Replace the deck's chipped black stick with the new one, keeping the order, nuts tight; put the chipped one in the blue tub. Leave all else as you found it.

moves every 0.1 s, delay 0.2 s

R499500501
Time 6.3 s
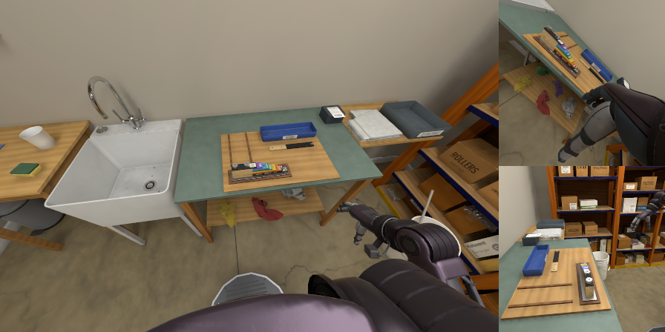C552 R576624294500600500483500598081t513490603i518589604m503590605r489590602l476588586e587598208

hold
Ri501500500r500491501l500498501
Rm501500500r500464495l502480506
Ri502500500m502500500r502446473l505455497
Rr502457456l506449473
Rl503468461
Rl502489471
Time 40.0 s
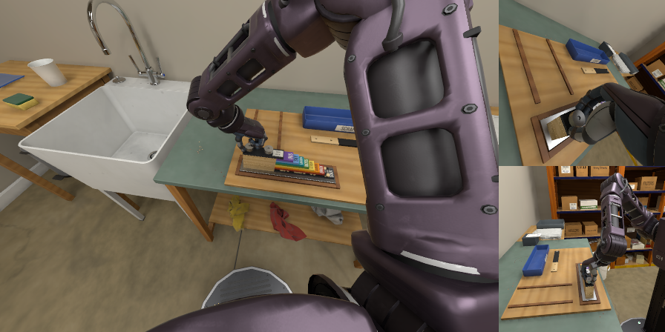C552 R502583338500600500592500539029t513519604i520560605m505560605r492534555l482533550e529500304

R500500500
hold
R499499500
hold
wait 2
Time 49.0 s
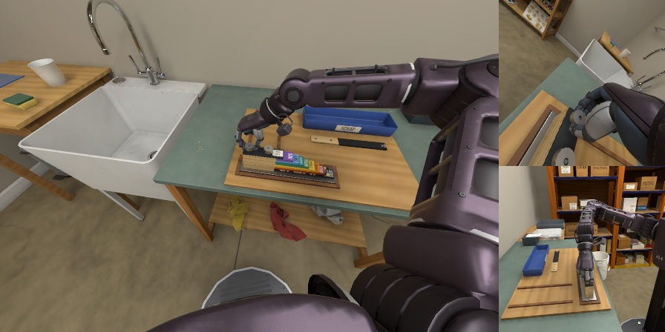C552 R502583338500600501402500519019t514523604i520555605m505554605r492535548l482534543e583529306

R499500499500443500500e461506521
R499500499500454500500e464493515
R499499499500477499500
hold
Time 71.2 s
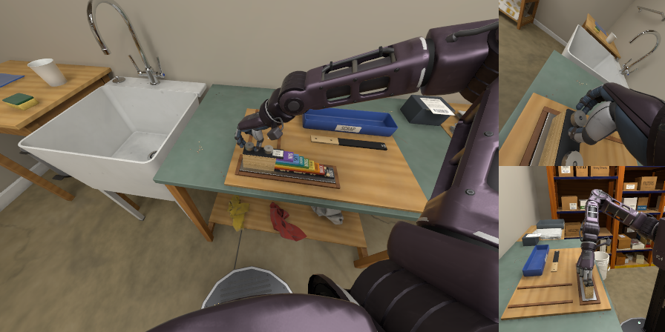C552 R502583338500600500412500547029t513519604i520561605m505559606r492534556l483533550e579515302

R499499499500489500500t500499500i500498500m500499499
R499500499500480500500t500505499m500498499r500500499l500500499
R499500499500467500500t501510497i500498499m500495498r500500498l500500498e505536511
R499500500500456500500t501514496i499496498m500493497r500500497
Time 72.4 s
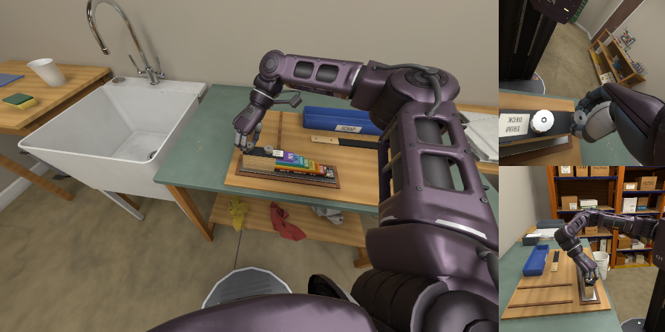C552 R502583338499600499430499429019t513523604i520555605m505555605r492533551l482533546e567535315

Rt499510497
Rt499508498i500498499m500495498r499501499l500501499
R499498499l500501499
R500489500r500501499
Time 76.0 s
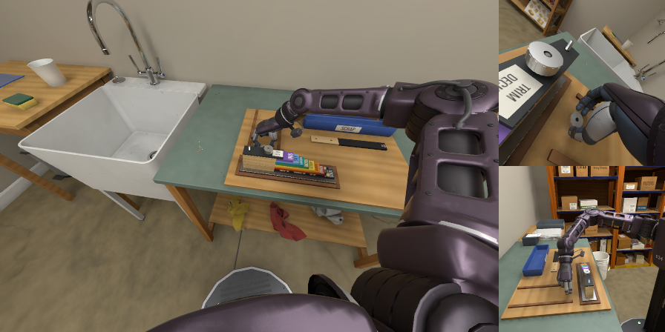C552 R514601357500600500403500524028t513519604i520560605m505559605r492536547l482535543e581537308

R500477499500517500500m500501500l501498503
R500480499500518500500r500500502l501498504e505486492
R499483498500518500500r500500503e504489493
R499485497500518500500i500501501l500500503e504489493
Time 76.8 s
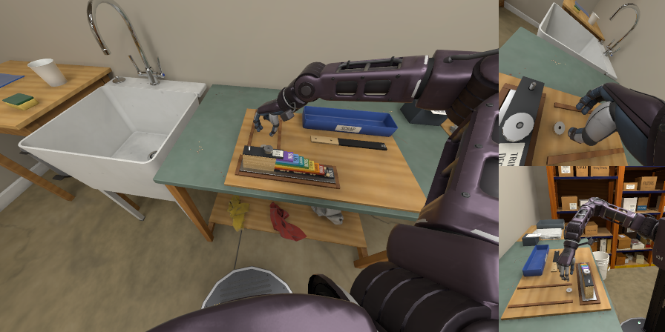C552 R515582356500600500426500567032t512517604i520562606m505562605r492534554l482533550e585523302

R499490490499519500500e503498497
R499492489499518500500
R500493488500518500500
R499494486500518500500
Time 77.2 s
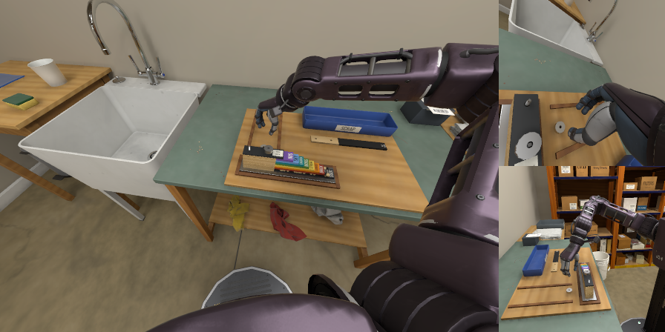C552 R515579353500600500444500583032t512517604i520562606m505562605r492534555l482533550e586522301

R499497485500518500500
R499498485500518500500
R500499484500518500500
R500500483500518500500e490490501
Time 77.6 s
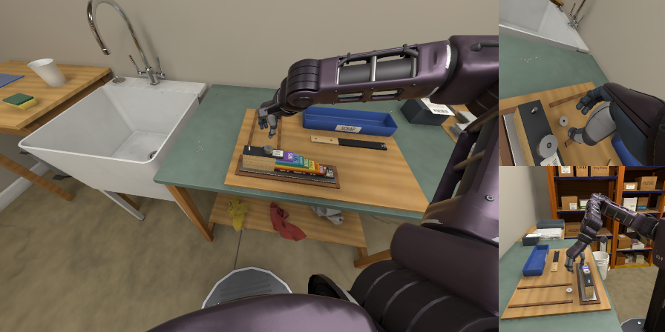C552 R515577347500600500468499595032t512517604i520562606m505562605r492534555l482533550e585519300

R499500482499518500500e488485500
R499501481499518500500e487486501
R500506483500514499500
R500511486500510499500
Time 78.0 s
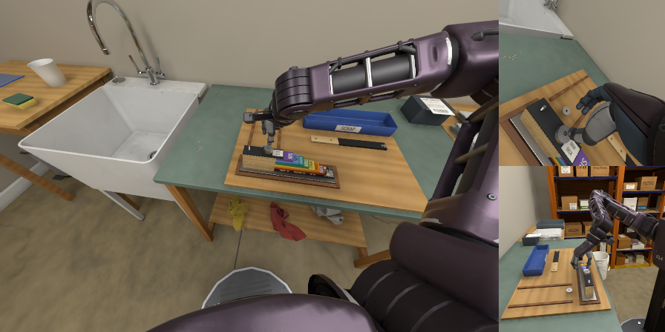C552 R515577340499600500494500600032t512517604i520562606m505562605r492534555l482533550e581514300

R499515492499505500500
R499515497
R499509499
R499503500
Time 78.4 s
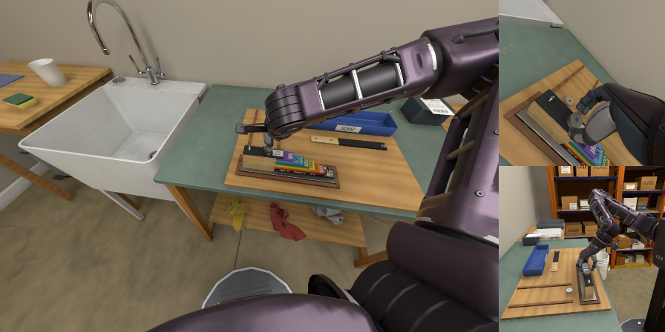C552 R515582336500600500507500600032t512517604i520562606m505562605r492534555l482533550e577513302

hold
hold
Rt500504501i500494500m500495500
hold
R499499500t500504500i500494500m500495500
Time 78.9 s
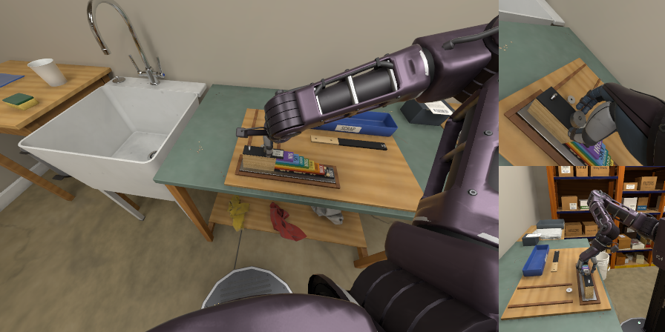C552 R515583336500600500506500600032t512517604i520562606m505562605r492534555l482533550e577515303

Rt500505500i500496500m500496500
R499500500501499500500t500506499i500496499m500498499
R499500500501496500500t501511497i499495498m500496498r500500498l500500498
R499500499500488500500t502516495i499493497m500494497
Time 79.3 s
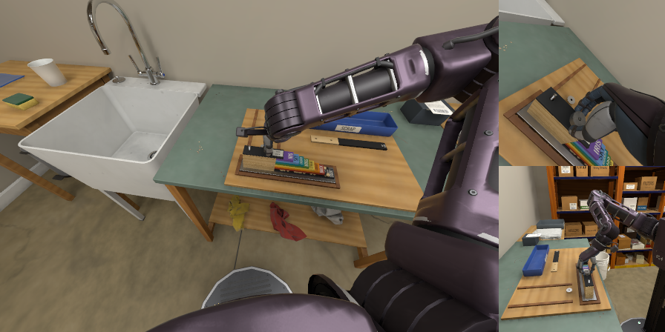C552 R515583336500600500506500600022t512521605i520555606m505556605r492534555l482533550e577515303

R499499499500479500500i499494498r500500498l501500498
R499499500500467500500i499493498m500494498r500500498l501501498
R499499500500456500500t500514496r500500498e532522484
R499499500500453500500t499514496r500500498l500500498
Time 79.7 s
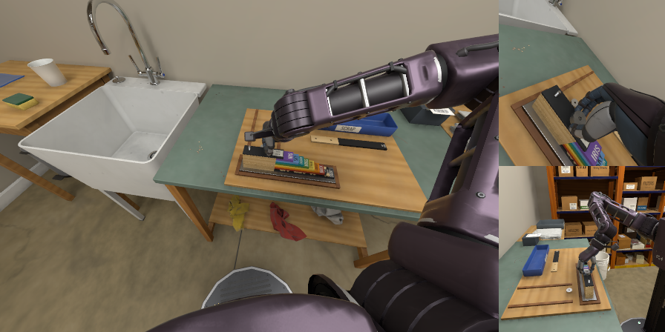C552 R515584336500600500476500597019t515523604i520554605m505555604r492534553l483533548e585518300

R498499499500454500500t498514496r500500498l500500498
R498499499501455500500
R498499500501457500500r500500498l500500498e508525502
R499499500501456500500e504532508
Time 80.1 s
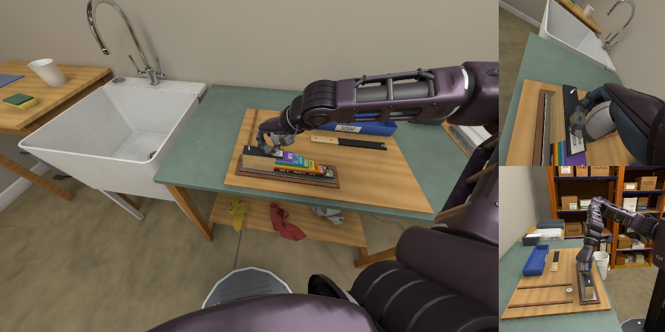C552 R515583336500600499421501561019t513523604i520554605m505555604r492534550l482534545e593525295

R499500500500453500500r500500498l500501498
R499500500500450500500
R498500500500448500500
R498500499500448500500r499501499
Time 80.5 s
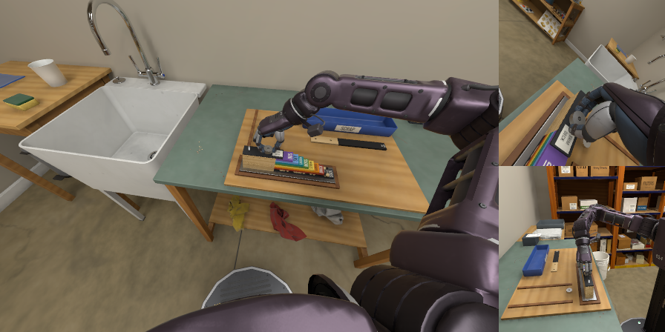C552 R515584336500600500400500507019t514523604i520554605m505554604r492534549l482534543e593534299

R498500499500448499500e465495524
R498500499500456499500e466483519
R498499499500475499500t497515496r500501499
hold
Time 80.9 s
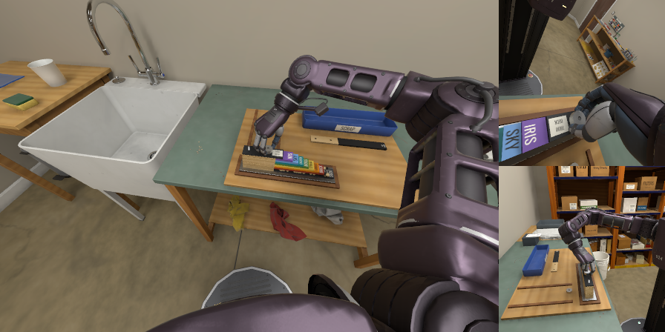C552 R515583336499600500421500438019t514523604i520554605m506554604r491535548l482535543e582537308

hold
hold
R499500499500500500500
hold
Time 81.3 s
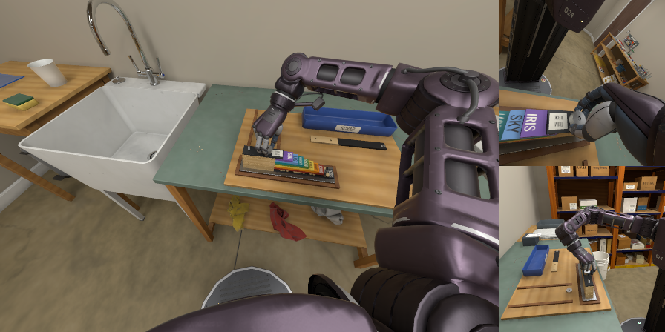C552 R515584336499600500430499428019t514523605i520554605m506554604r492535547l482535543e577534311

hold
hold
R498500499500500498500t498511497i500496499m500497499
R498499499500503498500t499503499i500499500m500499500e500495499
R499499499500511498500t500499500i500501500m500501500e507493494
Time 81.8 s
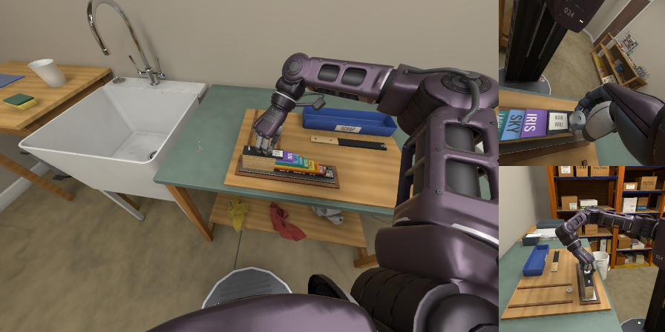C552 R515584336498600500430499429019t514523605i520554605m506554604r492536547l482535543e578535310

R499499498500521499500t500497500i499503500m500503500
R500499498500536499500t500497500i499504500m500504500
R501500498500549499500t500498500i500503500m500503500e531491475
R500499498501555500500
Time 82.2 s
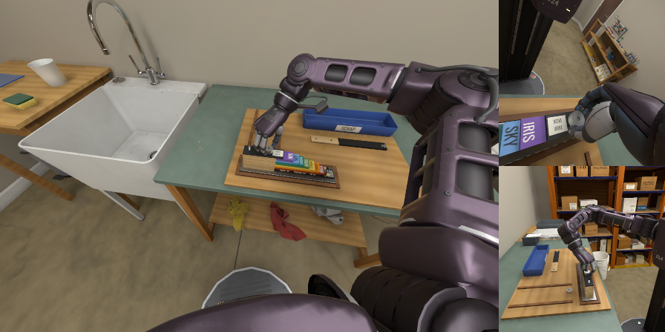C552 R515583336500600500416500446025t513520605i520557605m506557605r492536547l482535543e581533308

R499499498501554500500m500501500r500498502l500498502e520479475
R498499498500548501500t499500500i500501500r500499505l500499505
R498499499500541501500r500499504l500499504
R499500499499538500500e498481492
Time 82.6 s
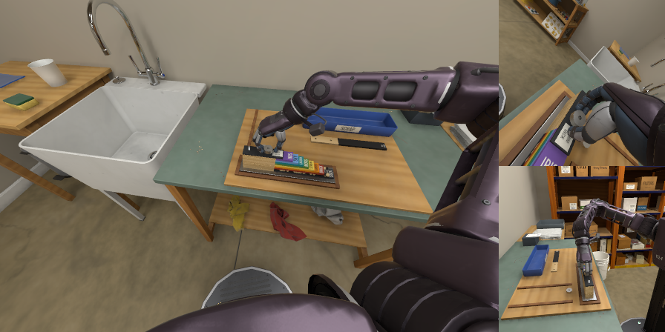C552 R516584336501600501402501521028t513518605i520559605m506559605r492534548l482534544e591527298

R499500498499539500500r500501503l500500501e499496499
R499499499500540500500l500500501e500509505
R499499501501542501500l500500501e492508511
R499499501501548500500m499500500r500500501l501500501
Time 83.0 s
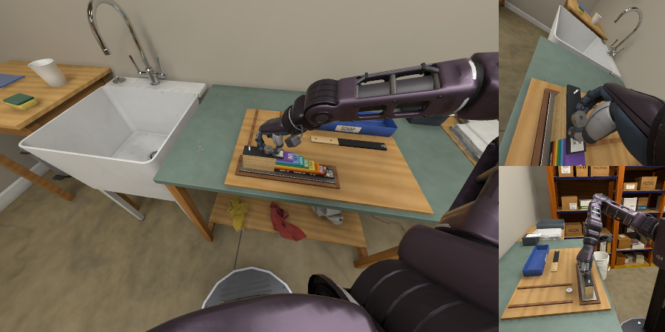C552 R516584335501600499429501571029t513519605i520560605m506560605r492534553l482533547e592520294

R498499500500555500500l501500501e463483522
R497500500500557500500r500499501l500500501e449471521
R498500500500557500500l500500501e436457512
R499500500500557499500l500500501e426451502
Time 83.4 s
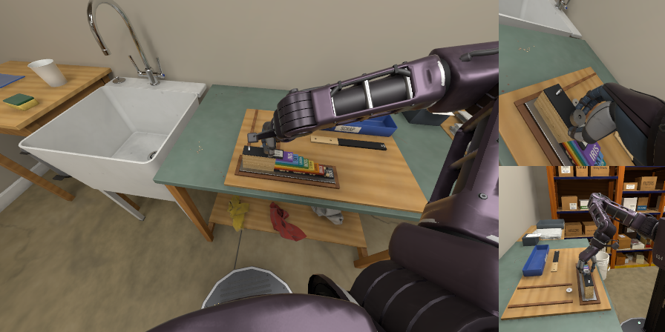C552 R515584335500600499495501600029t513519605i520560605m505560605r492535554l482533549e583519301

R500499499500557499500r500500501e422455494
R500499500500558499500e426467491
R499499500501552499500
R499499500501532500500e474500501
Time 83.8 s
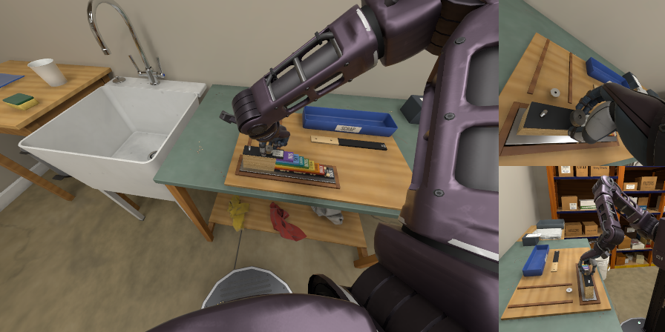C552 R516584335500600500570500571029t513519605i520560605m505560605r492534555l482533550e554501303

R500500500500511500500
R500499499
hold
R499499499500500500500
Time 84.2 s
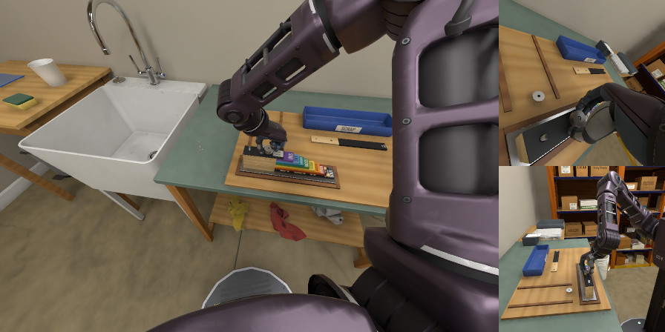C552 R516584336500600500592500539029t513519605i520560605m505560605r492534556l482533550e540498302

Rt500502500i500499500
Rt500506500i500495500m501496500
R499500499500499500500
R500500499500498500500i500495500m500496500
R500500500500497500500t500502499i500499500m499500500
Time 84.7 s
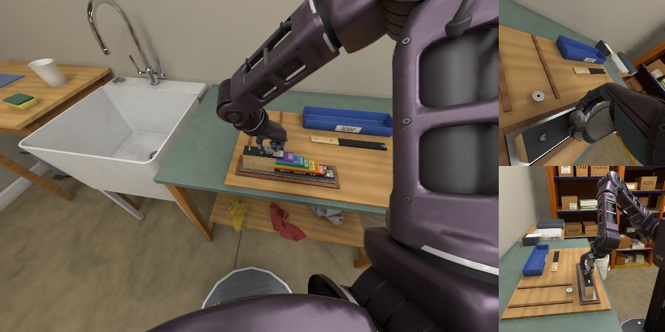C552 R516584336500600500592500539024t513521605i520557605m505558605r492534556l482533550e541498303

R500500500500492500500t500507498i499497499m500499499r500500499
R500500499500484500500t501512497i499496499m500497499r500500497l500500498
R500499499500470500500t501515496i499494498m500495498l501500498
R500499499500455500500t501516495
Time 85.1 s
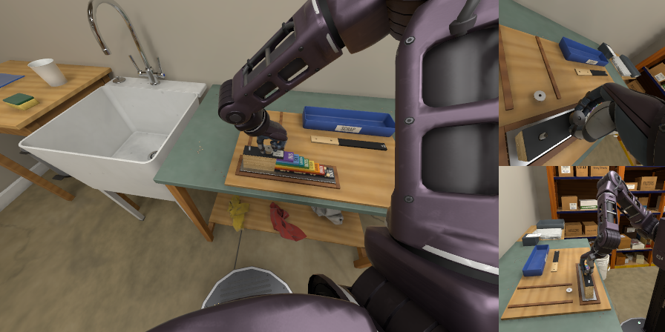C552 R516584336500600500589500545022t513522605i520556605m505557605r492534555l482533550e542497302

R500500499500446500500r500500498l501501498e550507496
R499500499500443500500r500500498e569526501
R499500499500442500500t500513496i499493498m500495498r500500498l500500498e581545501
R499499500500443501500i499492498m500494498r500500498l500500498e579555495
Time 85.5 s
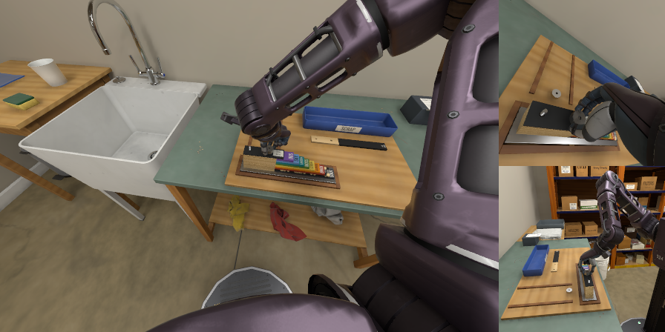C552 R516584336500600500550500587020t513524604i520556605m505556604r492534552l482533547e555497301

R499499500501445501500e566556489
R499500499501447500500r500500498l500500498
R499500499500450500500
R498499499500454500500e516515491
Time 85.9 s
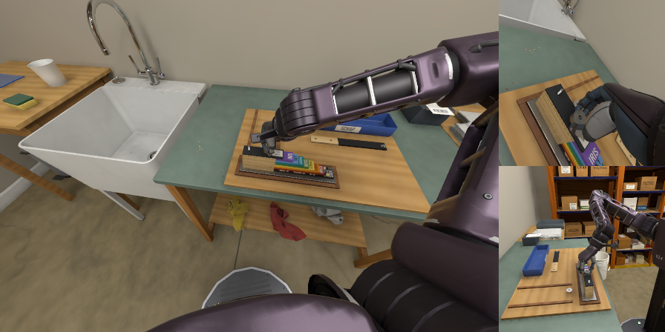C552 R515584336500600499469501595019t513524604i520556605m505556604r492534550l482534545e585518299

R499499499501457500500i499493498r500501499l500501499
R499500499501457500500
R499499499500455500500
R499499499500453500500
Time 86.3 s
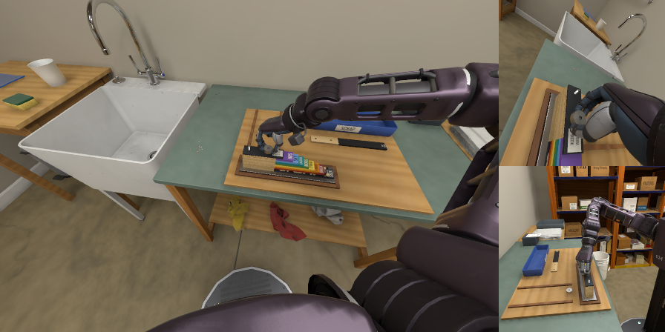C552 R515584336500600500416501554019t512524604i520555605m505556604r492534548l482534544e593525295

R498500499500449500500r499501499
R498500498500444500500e474511525
R498499498500443500500
R498499498500449500500e466497522
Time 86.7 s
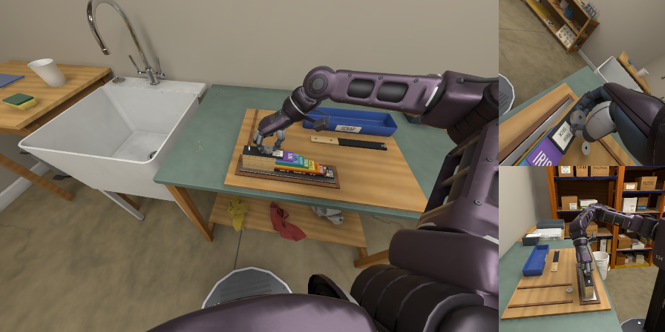C552 R515584336501600500401501488019t512524604i520555605m505556604r492535548l482535543e590533301

R498499498500470500500
R499499498
hold
hold
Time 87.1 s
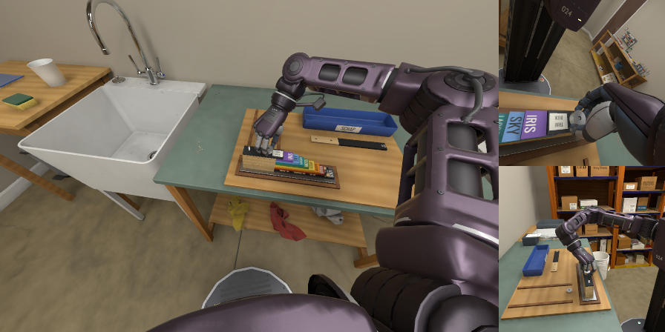C552 R515584335500600499430499429020t513523604i520555605m505555604r491536547l482535543e578534310

R499499498501501499500t500510498i500496499m500497499
R499499498501503499500t500502500i500499500m500499500
R499499498501512500500t500499500i500502500m500502500
R500499499500522500500t500497500i500504500m500504500
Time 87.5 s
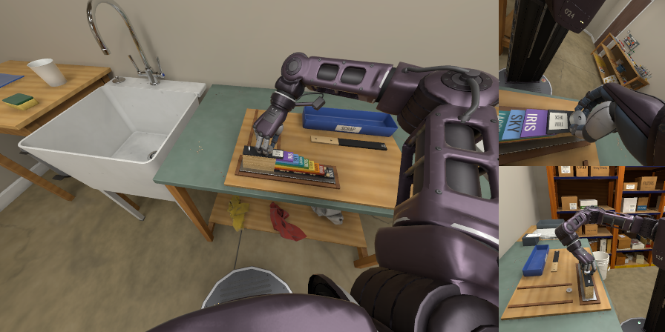C552 R515584335500600500430499428020t513523604i520555605m505555604r491536547l482535543e577534310

R500499499500537499500m500503500e524492482
R500500499500549499500i500502500m500501500
R500499498501554500500i500501500m500501500r500499503l500499503
R500499498501554500500t500499500m500501501e521482475
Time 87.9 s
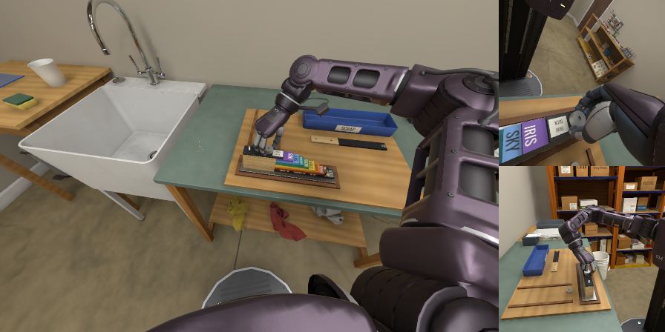C552 R515583336501600500411500454026t513520605i520558605m505558604r491536547l482535543e584532306

R499499499500548501500i500501500r501498504l501498503
R498499499500542501500m500501501r500499505l501499504
R498500498500539500500e499481492
R498500498500539500500e498495499
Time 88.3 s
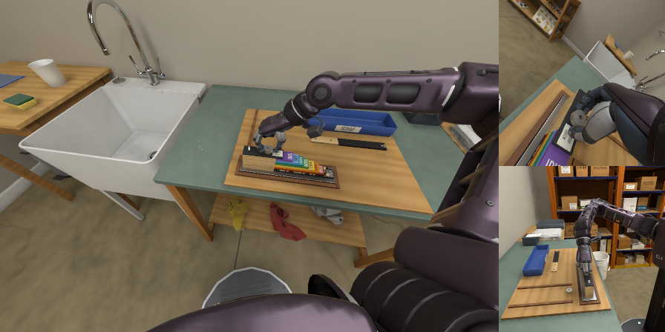C552 R516584336501600500404501528028t512519605i520559605m505559605r491534550l482533546e592525296

R499499499500541500500r500500502l500500501e499510506
R500499501500545501500l500500501e493512512
R499499501501551501500
R498499501501555500500e462483523
